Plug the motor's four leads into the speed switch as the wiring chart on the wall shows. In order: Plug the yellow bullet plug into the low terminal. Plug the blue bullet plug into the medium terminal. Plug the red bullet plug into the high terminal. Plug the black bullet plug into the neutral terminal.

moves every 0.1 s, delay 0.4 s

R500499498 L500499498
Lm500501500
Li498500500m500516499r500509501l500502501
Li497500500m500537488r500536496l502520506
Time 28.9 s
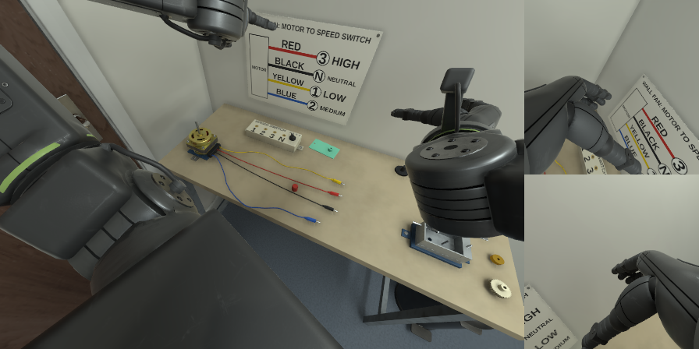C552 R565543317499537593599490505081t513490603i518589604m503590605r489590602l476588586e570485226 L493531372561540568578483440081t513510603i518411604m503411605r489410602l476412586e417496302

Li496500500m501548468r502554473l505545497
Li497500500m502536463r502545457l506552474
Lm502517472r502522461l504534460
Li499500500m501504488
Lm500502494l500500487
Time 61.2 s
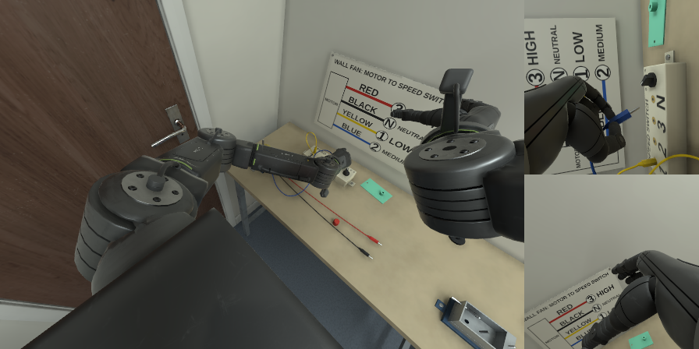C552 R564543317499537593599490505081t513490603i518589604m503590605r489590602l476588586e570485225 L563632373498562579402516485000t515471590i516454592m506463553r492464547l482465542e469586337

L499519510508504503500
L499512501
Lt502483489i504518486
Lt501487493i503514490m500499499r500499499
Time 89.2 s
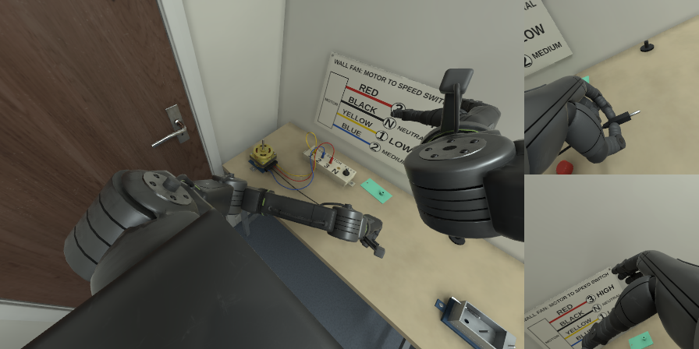C552 R564543317499537593599490505081t513490603i518589604m503590605r489590602l476588586e570485226 L578640304526595483424509435001t515472590i516454591m506463554r492467549l482467544e477605321

L503484542531509513500l500499499e515475517
L503485542531509512500t501491495i500509494r499499500
L502487544531510512500t501492496i498507495
L501490547530510512500r499499500
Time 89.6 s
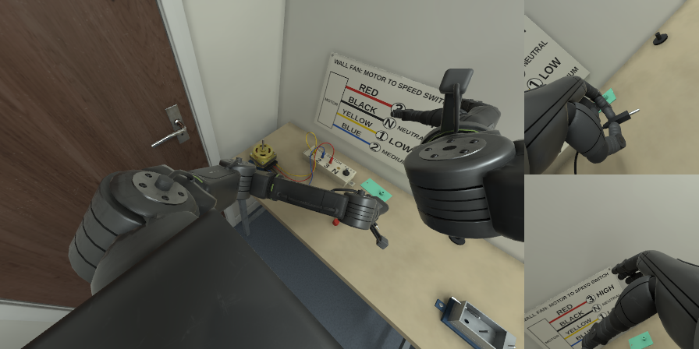C552 R564543317499537593599490505081t513490603i518589604m503590605r489590602l476588586e570485226 L579634318513598514416518449001t515472590i517454591m506462552r492465547l482465543e482598327

L498497555530510512500t502492496r500499500
L494504564530509512500i500507496m500501501
L492509570531510512500t502490495i501509494e494486511
L490511573531510512500t502487494i502511493e494488509
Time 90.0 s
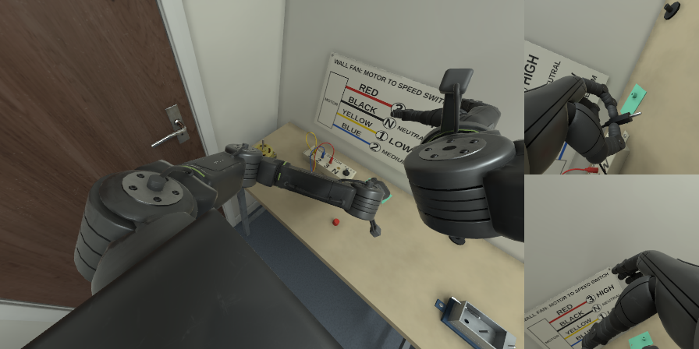C552 R564543317499537593599490505081t513490603i518589604m503590605r489590602l476588586e570485226 L580630334503589545408521466002t514472590i517454591m506462552r491465547l482465542e485591331

L490512573530510512500t502485492i501513491e496490507
L490513570529509511500t502484491i502515489e499495503
L491519557525508510500t503482489i504517487
L493523541521507508500i504518486
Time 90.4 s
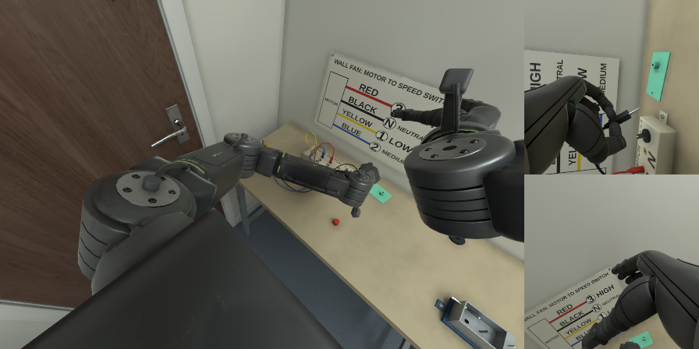C552 R564543317499537593599490505081t513490603i518589604m503590605r489590602l476588586e570485225 L578632356498569573403517482001t515472589i517454591m506463553r491464547l482465542e484586335

L496523523514505506500t503479488i505520485
L498519509509504503500
L499513501
Lt502481488i505519485
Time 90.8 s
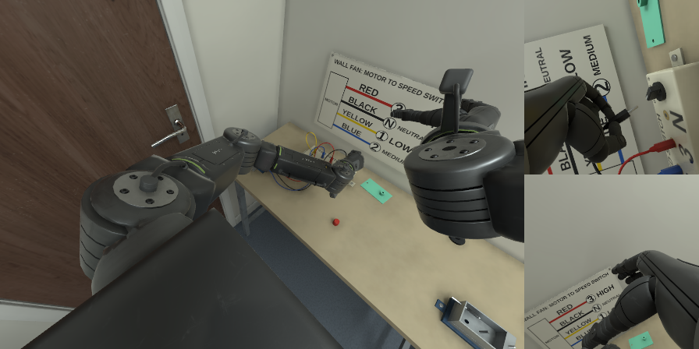C552 R564543317499537593599490505081t513490603i518589604m503590605r489590602l476588586e570485225 L575636377499545590400508495000t516471589i516454591m506463553r491464547l482465542e484586335

L500502499500500500500t501486492i503515489m500499499r500499499
L500500498t501491495i503511493
Li502511493
hold
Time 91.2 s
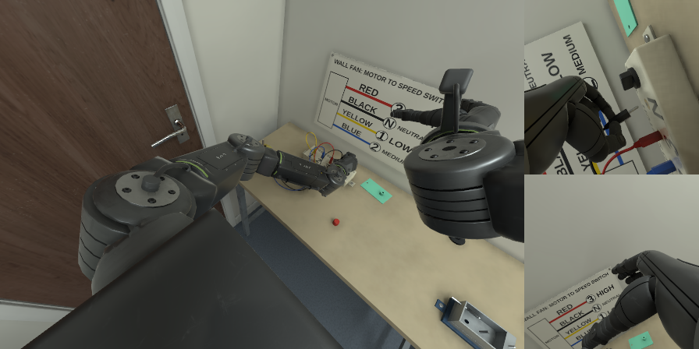C552 R564543317499537593599490505081t513490603i518589604m503590605r489590602l476588586e570485225 L575641380501537593400506499000t516471590i515454592m506463553r491464547l482465542e485588333

hold
hold
hold
hold
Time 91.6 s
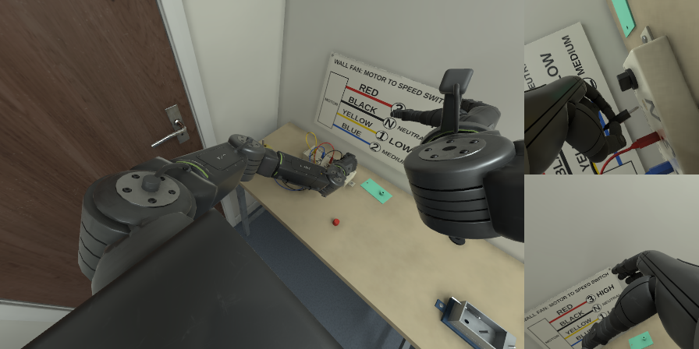C552 R564543317499537593599490505081t513490603i518589604m503590605r489590602l476588586e570485225 L575641380501538593400506499001t516471590i516454592m506462552r492463546l482465542e486588333

L500499500
L500500502
L501501503
L501503503
L501505501
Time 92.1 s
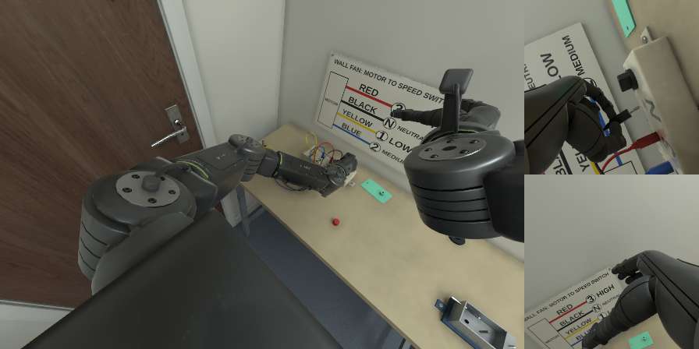C552 R564543317499537593599490505081t513490603i518589604m503590605r489590602l476588586e570485225 L575642380501538593400506499001t516471590i517454592m506462552r492463546l482465542e486588333

L500506499
L500505496
L500503494
L500502493
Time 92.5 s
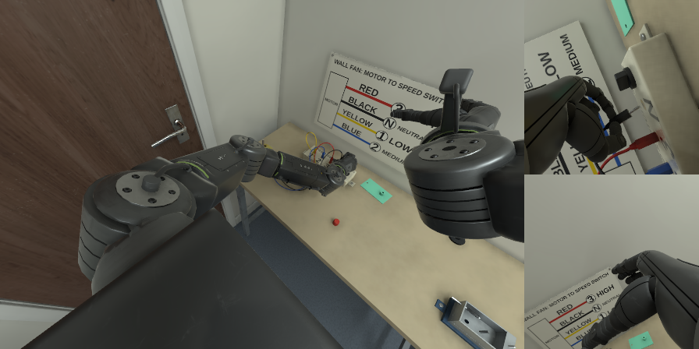C552 R564543317499537593599490505081t513490603i518589604m503590605r489590602l476588586e570485225 L575643381501538593400506499001t516471590i517454592m506462552r492463546l482465542e487589332

L500503493t501490495i501512491m500501501r500501500
L500505494t502487494i502514490
L500506496t503484492i503517487
L500506497t504482489i504518485
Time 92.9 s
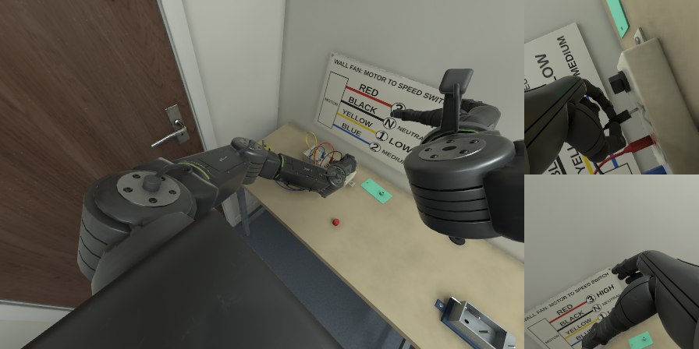C552 R564543317499537593599490505081t513490603i518589604m503590605r489590602l476588586e570485225 L575644380501538593400506499001t515471590i517454593m506462552r492463546l482465542e487590332

Lt504480488i505520484
Lt504479487i505520483
hold
Lt505479487i505520482
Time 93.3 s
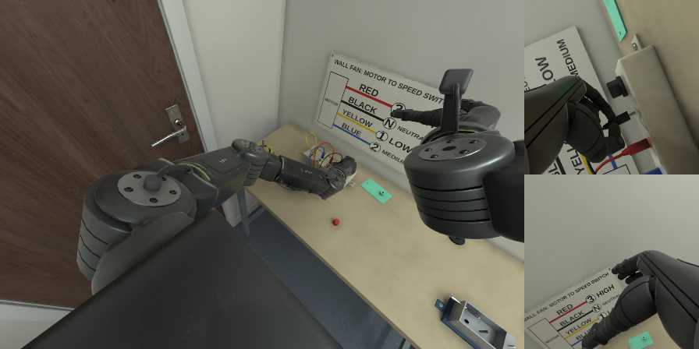C552 R564543317499537593599490505081t513490603i518589604m503590605r489590602l476588586e570485226 L576645379501537593400506498001t514472590i515454592m506463553r492464546l482465542e488591331

hold
L500501498t503487493i503514490
L500500498t500498499i500503499
Lt500501500i500499500
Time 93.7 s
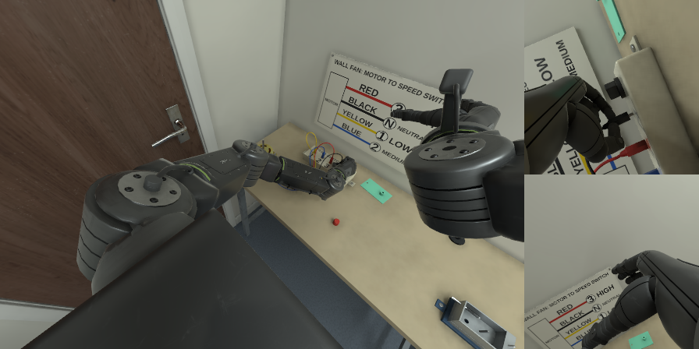C552 R564543317499537593599490505081t513490603i518589604m503590605r489590602l476588586e570485226 L576646379501538593400506499000t514471590i516454592m506463553r492464546l482465542e488591331

L500499499t500502500i500498500
L499496499t501502500i500497500
L499491499t500503500
L499487499t500504500i499497500
Lt500501500i499496499m500501503r500501503l501502502
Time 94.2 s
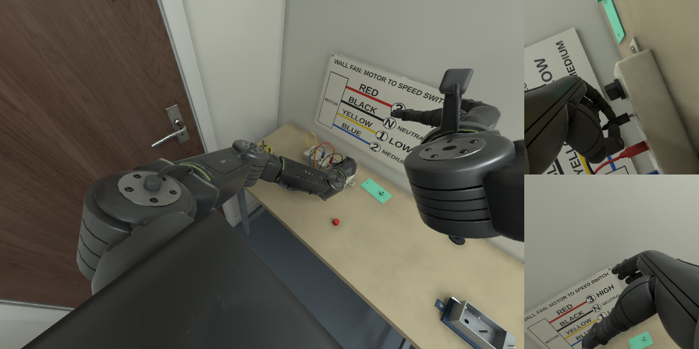C552 R564543317499537593599490505081t513490603i518589604m503590605r489590602l476588586e570485226 L576646379501538593400506499002t513473590i515453593m506463553r492464546l482465542e488591331

L499493499t501499500m500501506l500502504
L499497499t501498500m499501507r500502506l500501503
Lt501498500r500501504l500501505
Lm500500504
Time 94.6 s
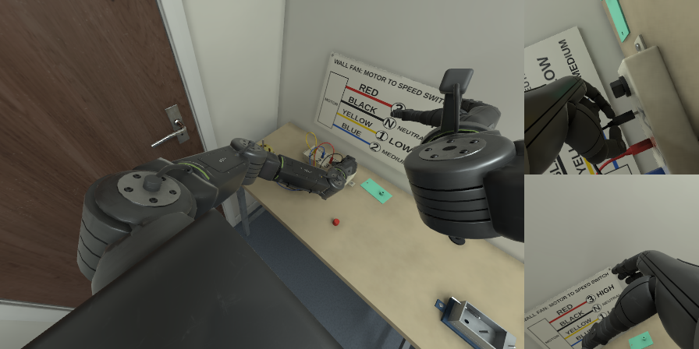C552 R564543317499537593599490505081t513490603i518589604m503590605r489590602l476588586e570485225 L575643379501538593400506499007t513476590i515449592m506463553r492464547l482465542e486590332

Li500502500r500500504l501501504
L500500499t500496500i501505500
Li501505500
L500501499i501505500
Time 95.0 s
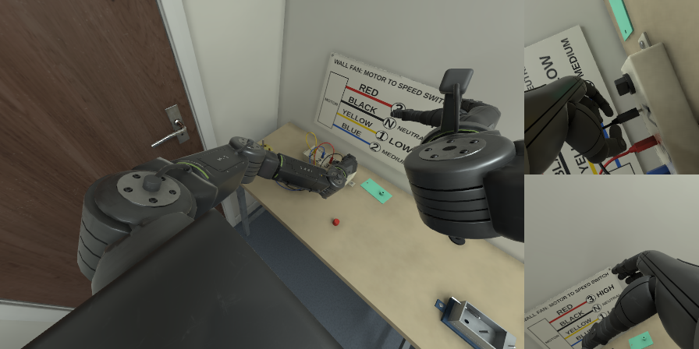C552 R564543317499537593599490505081t513490603i518589604m503590605r489590602l476588586e570485225 L575643379501538593400506499006t515474590i515447592m505464560r492466552l482467548e486589332

L499500499t500498500i500505500
Lt500497500i500505499
Li500500499
Lt500496500
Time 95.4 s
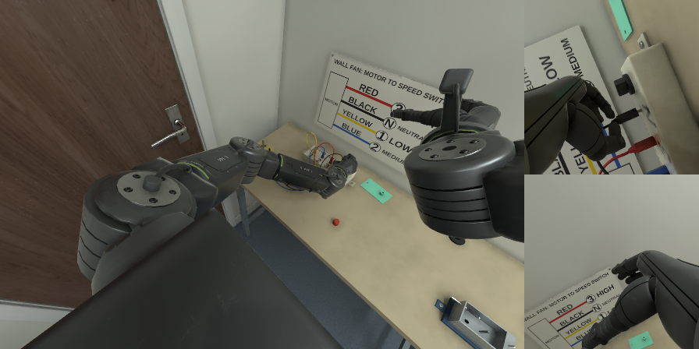C552 R564543317499537593599490505081t513490603i518589604m503590605r489590602l476588586e570485225 L575643379501538593400506499000t514470590i516452592m506464562r492466556l482468550e486590332

Lt501499499i501503499
Lt502494497i502509496m500500499r500500498l500499499
Lt503490493i503515492m500500497l500500498
Lt502486491i502515490r500500497
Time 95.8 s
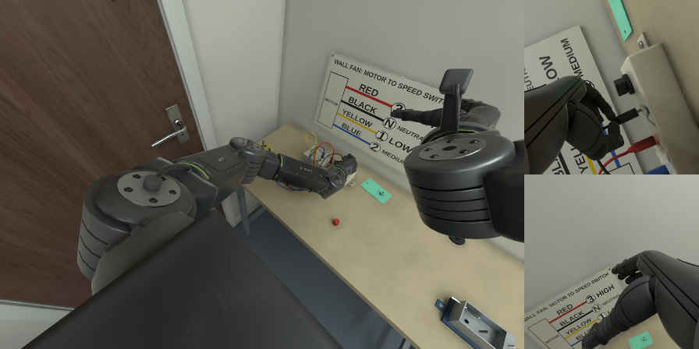C552 R564543317499537593599490505081t513490603i518589604m503590605r489590602l476588586e570485226 L575643379501538593400506499000t514468591i516453592m506464562r492466556l482468550e486590332

Lt502485491i502516489m500500497l501500498
Lm500500497r500500498l501500498
Lr500500498
L500501498t503485490m500500497r500500498l500500498
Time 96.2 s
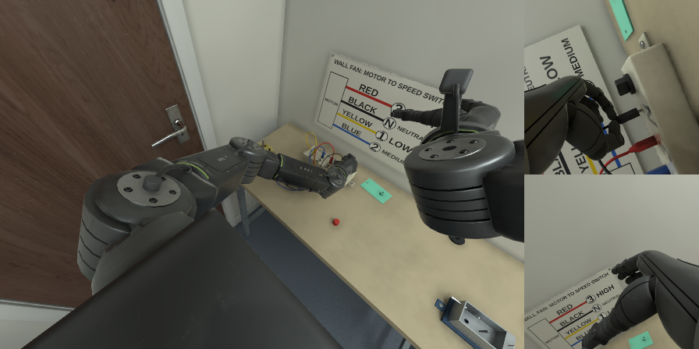C552 R564543317499537593599490505081t513490603i518589604m503590605r489590602l476588586e570485226 L575643379501538593400506499000t514469591i516455592m506464560r492466554l482467549e486590332

L500503498
L499506498m500500497r500500498l500500498
L499509499
L498511499
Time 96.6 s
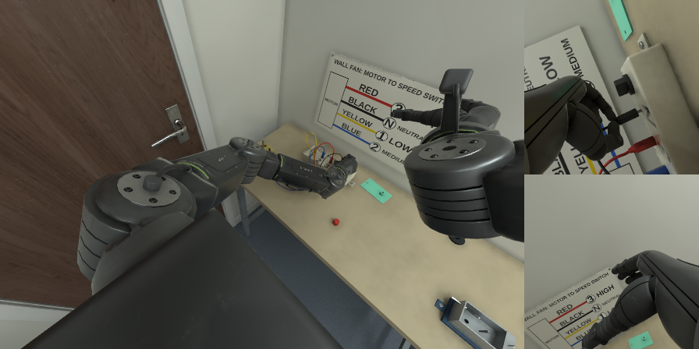C552 R564543317499537593599490505081t513490603i518589604m503590605r489590602l476588586e570485226 L575643379501538593400506499000t514469591i516455592m506464557r492466551l483467546e486590332

L498512500m500499499r500499498l500499499
L498511500
L498509500
L498507500
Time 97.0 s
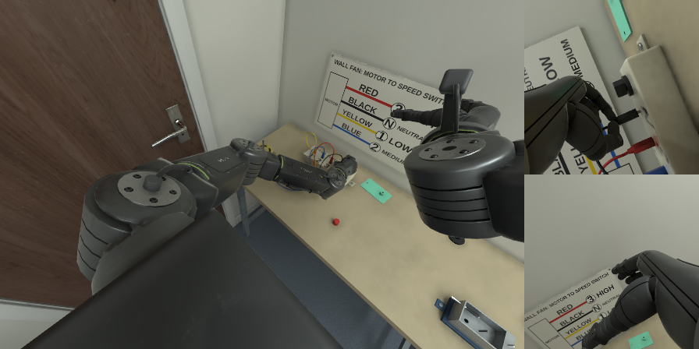C552 R564543317499537593599490505081t513490603i518589604m503590605r489590602l476588586e570485226 L576644379501537593400506499000t514469591i516455592m506464554r492466549l482467545e487590332

L499504500e502498501
L500500500t503485491r499499499l500499499
L500498499
L500497499
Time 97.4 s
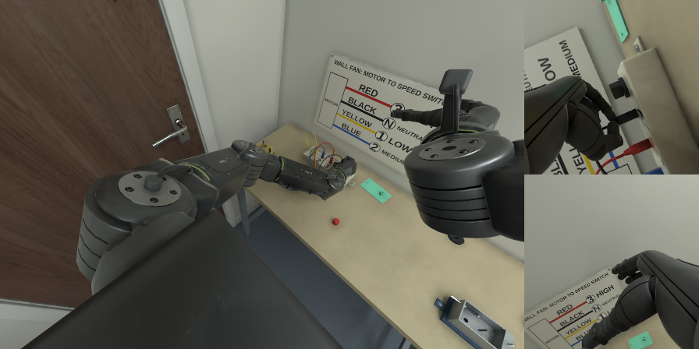C552 R565543317499537593599490505081t513490603i518589604m503590605r489590602l476588586e570485227 L576645380501537593400506499000t513468590i516454592m506463553r492466548l482466544e488591332

hold
hold
Lt503486491i503515489r500499499
L499498499t502488493i502512492m500499499
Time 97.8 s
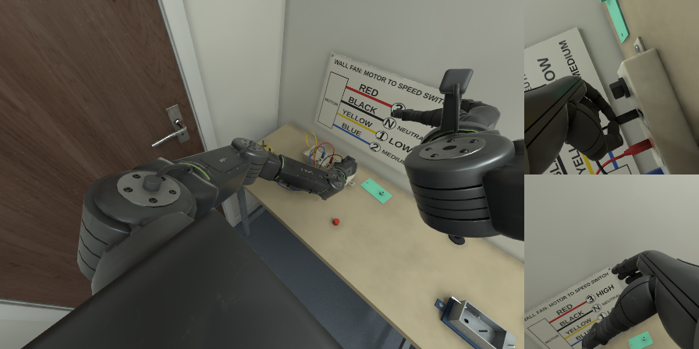C552 R565543317499537593599490505081t513490603i518589604m503590605r489590602l476588586e570485226 L575644378501538593400506499000t514469591i516455593m506463553r491465547l482465543e487590332

Lt502492495i502509494
Lt501493496i501508495
hold
L499499499
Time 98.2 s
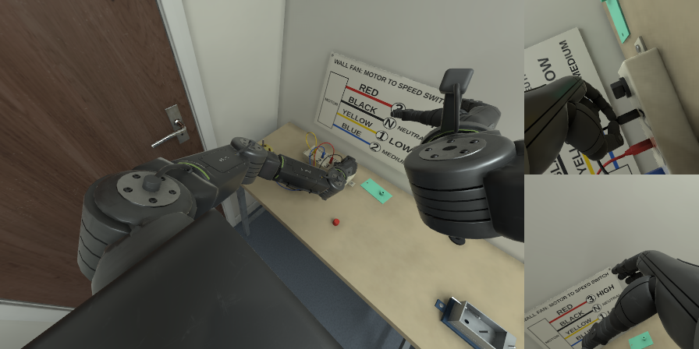C552 R564543317499537593599490505081t513490603i518589604m503590605r489590602l476588586e570485225 L575644378501538593400506499000t514469591i516455593m506462553r491464547l482465543e487590332

hold
hold
Lt500496498i501505498
L499498498t500499500i500501500
L499498497t500501500i500499500
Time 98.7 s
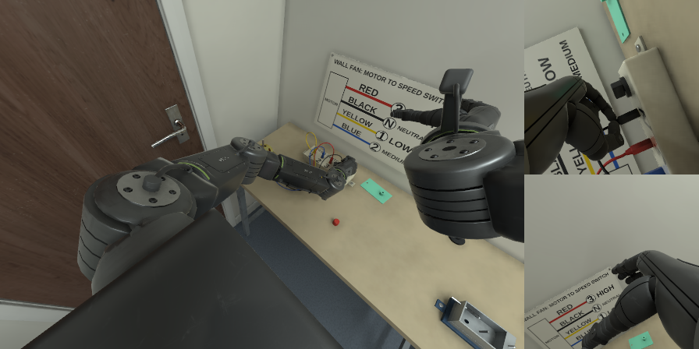C552 R564543317499537593599490505081t513490603i518589604m503590605r489590602l476588586e570485225 L575644378501538593400506499000t514469591i516455592m506462552r491464547l482465543e487590332

L499498496t500502500i500498500
L499495492t500503500i500497500
L498491487t500506500i499493500m500501503r500501502l500500501
L495485479t500510500i499489499m500501505r500501503l500501503
L490479471t499514501i498485499r500502506l501502504
L482472462t498515500i498484499m499500505r500500504l501501504
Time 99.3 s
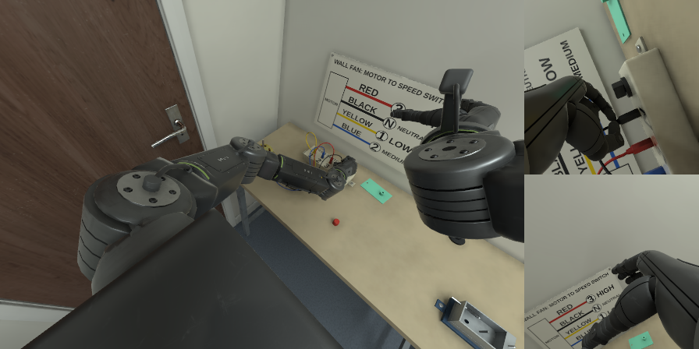C552 R564543317499537593599490505081t513490603i518589604m503590605r489590602l476588586e570485225 L575644377501538593400506499000t514470591i516453593m506462552r491464547l482465543e486589332

L476467455m499500505r500500502l500500503e474492511
L474468455t499505499r500500502l500500502e476492510
L476472460m500501503e481493508
L482478470l500500501
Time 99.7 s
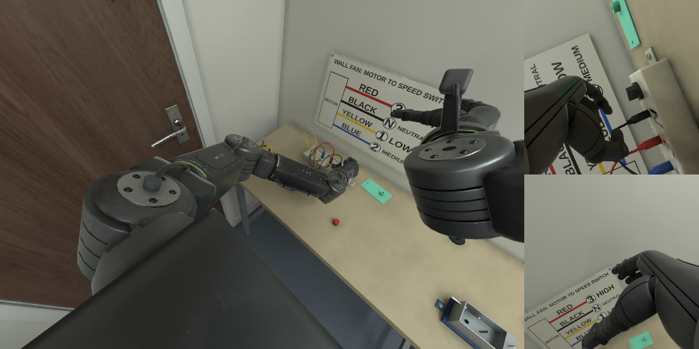C552 R564543317499537593599490505081t513490603i518589604m503590605r489590602l476588586e570485225 L572638369501538593400506499021t513484591i514438592m506463557r492466552l482467547e481588334

L488484479m500500501r500500502l500500501
L493491488
hold
Ll501500501
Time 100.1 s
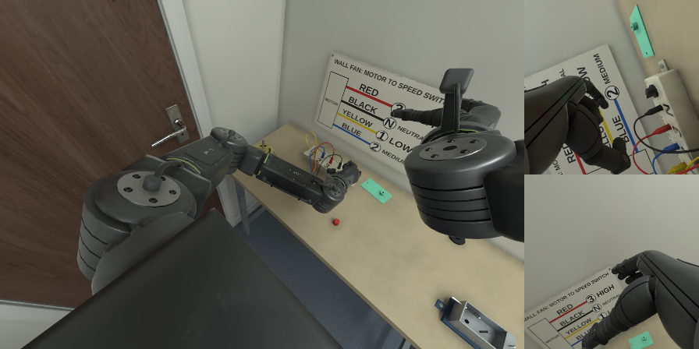C552 R564543317499537593599490505081t513490603i518589604m503590605r489590602l476588586e570485225 L565628357501538592400506499028t512489590i513432591m505464562r492466553l482467549e474586337

hold
hold
hold
hold
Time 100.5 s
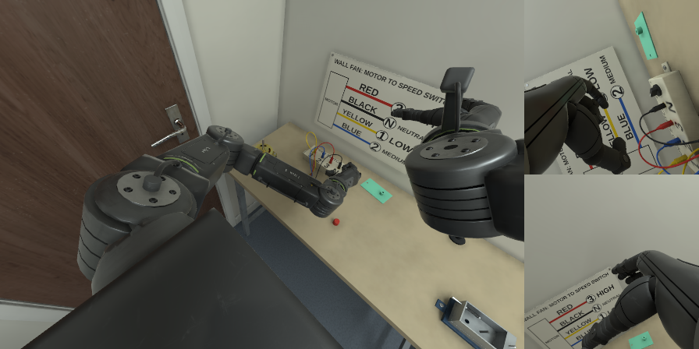C552 R564543317499537593599490505081t513490603i518589604m503590605r489590602l476588586e570485225 L563626354501538593400506499029t512489590i513432591m505463562r492466555l482467550e473585338

L501499498
hold
hold
hold
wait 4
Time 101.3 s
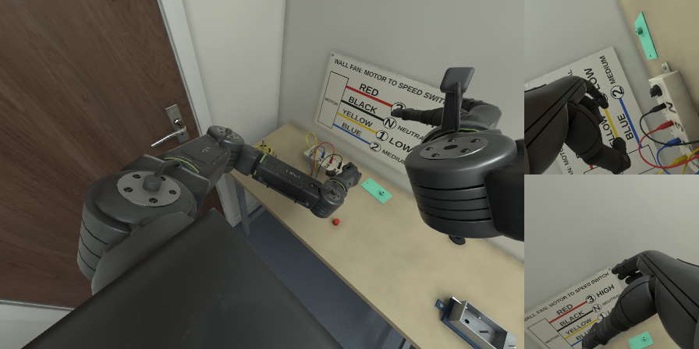C552 R564543317499537593599490505081t513490603i518589604m503590605r489590602l476588586e570485225 L563626354501538593400506499029t512489590i513432591m505463562r492466555l482467550e473585337

hold
hold
hold
hold
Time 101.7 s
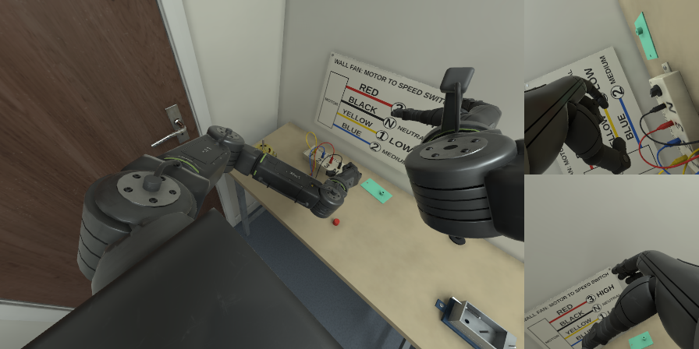C552 R564543317499537593599490505081t513490603i518589604m503590605r489590602l476588586e570485225 L563626354501538593400506499029t512489590i513432591m505463562r492466555l482467550e473585337

hold
hold
hold
hold
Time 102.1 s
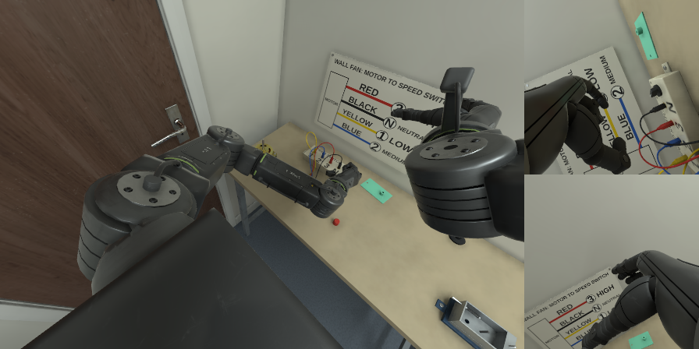C552 R564543317499537593599490505081t513490603i518589604m503590605r489590602l476588586e570485225 L563626354501538593400506499029t512489590i513432591m505463562r492466555l482467550e473585337

done
